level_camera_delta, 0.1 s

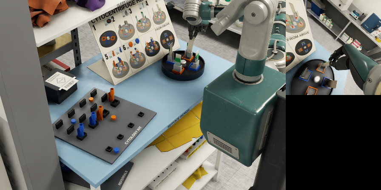R 212 967 1569, -9 99 10, 50 -4 87, 0, tips 15 41 125, 25 53 125, 6 54 125, -10 42 57, -22 41 52. Base. Camera 1113, 0 64 77, 100 0 0

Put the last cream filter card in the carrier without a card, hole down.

R496505502498500495500t502508498i499496499m500496498r500500500l501499501 B500500500
